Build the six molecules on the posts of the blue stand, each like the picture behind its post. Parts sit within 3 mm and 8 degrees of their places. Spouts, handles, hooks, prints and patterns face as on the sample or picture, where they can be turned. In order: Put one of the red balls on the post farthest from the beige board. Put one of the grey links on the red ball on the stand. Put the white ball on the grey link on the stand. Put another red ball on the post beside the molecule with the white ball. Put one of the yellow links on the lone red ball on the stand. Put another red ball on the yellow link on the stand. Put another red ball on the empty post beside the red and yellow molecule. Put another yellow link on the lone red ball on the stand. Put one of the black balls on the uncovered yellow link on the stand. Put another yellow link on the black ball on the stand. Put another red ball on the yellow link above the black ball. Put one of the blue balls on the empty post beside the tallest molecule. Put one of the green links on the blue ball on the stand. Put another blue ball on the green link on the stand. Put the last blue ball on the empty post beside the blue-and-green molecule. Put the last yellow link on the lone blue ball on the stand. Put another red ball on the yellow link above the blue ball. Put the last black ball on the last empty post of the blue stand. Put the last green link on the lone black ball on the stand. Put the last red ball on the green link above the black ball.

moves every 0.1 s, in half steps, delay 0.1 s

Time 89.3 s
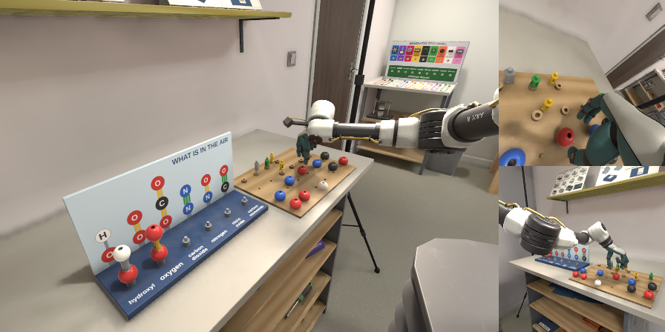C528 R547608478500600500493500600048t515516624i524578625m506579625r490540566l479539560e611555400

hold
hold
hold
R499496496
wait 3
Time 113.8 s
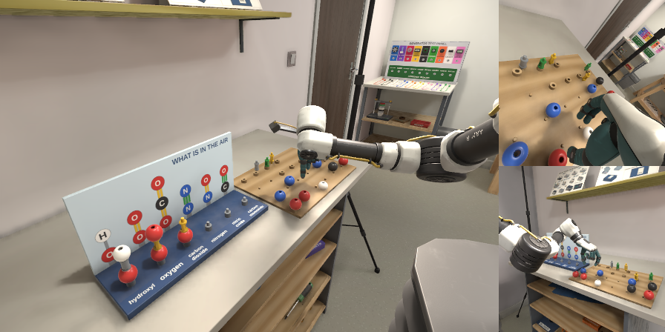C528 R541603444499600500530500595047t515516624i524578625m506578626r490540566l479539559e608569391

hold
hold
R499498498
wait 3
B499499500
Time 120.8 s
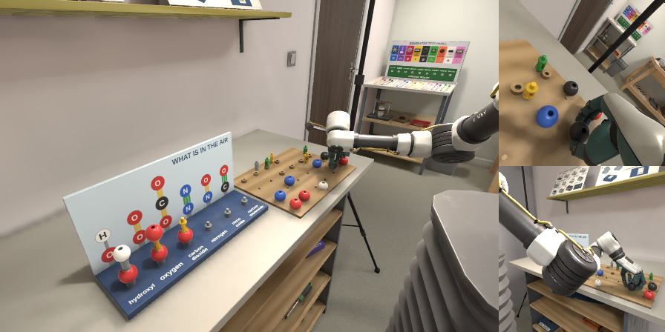C528 R578618486500600500548500588030t515525624i524569625m507570625r490540561l479539555e636571422

R445474452500490500500
R429478437500480500500t503530489r500501497l500501498
R416478427500470500500
R413480424500464500500
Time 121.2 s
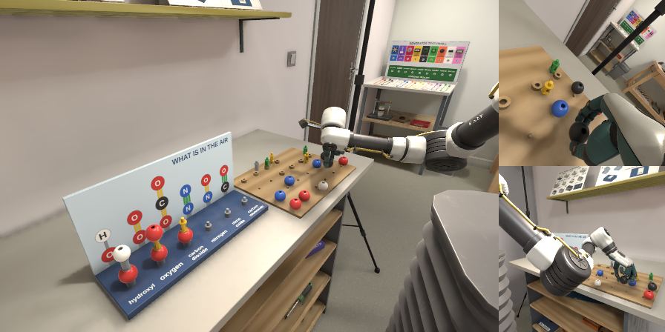C528 R571614479500600500544500590030t515525624i524569625m507570625r490540559l479539554e630577417

R417482428500462500500
R425484435500460500500r500501499l500501499
R429486439500460500500
R434486443500460500500
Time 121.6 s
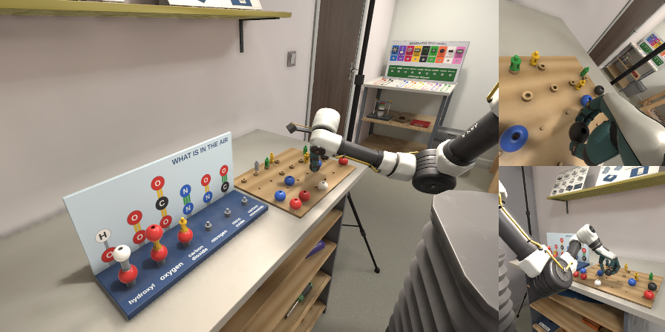C528 R553610464500600500518500598030t515525624i524569625m507570625r490541557l478540552e618586405

R437486446500460500500i498486496r499501499l500501499
R438486447500460500500
R441486448500460500500
R442488449500460500500
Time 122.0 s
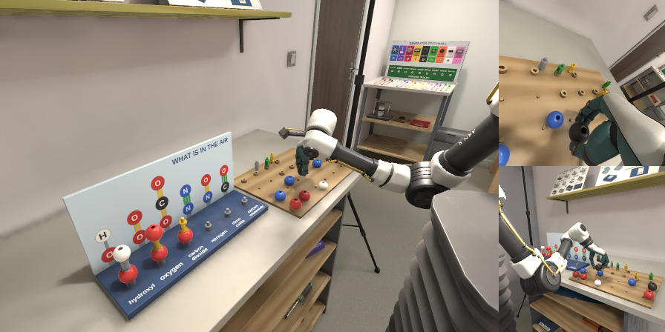C528 R542608455501600500495500600030t515525624i524569625m507570625r490542556l478542551e609590396

R445488452498460501500
R446488454498460501500
R448486453500460503500
R448486453501460502500
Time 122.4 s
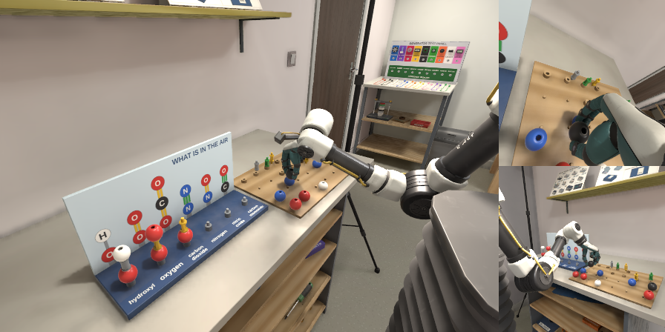C528 R529606445501600500465501594030t515525624i524569625m507570625r490542556l478542550e602592389

R448488453500460500500
R448488453500460500500
R448486453498460501500
R449488454498460501500
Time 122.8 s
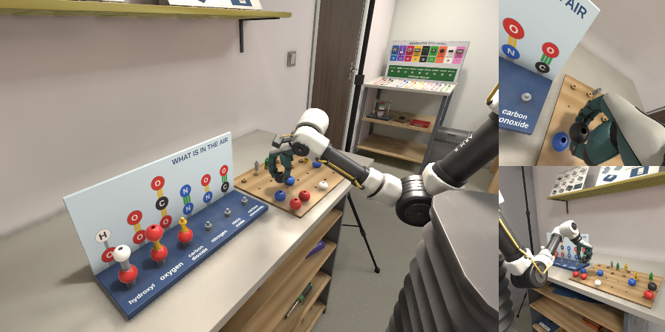C528 R519604436501600500441500581030t515525624i524569625m507570625r490542556l478542550e596592383

R449486454500460500500
R448488453500460500500
R446486451501460502500
R446486451498460501500
